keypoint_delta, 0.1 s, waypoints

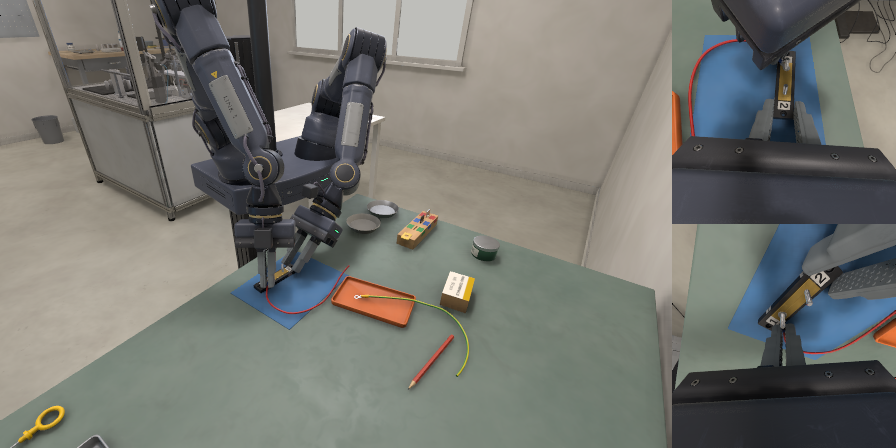R -129 462 549, 1 94 -34, 100 1 4, 4. L -86 470 616, -50 67 -54, -73 0 68, 24. Camera 489, 1 51 86, 100 -2 0

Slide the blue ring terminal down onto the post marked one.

R499501499487499500515499502 L500500500518500484483500516
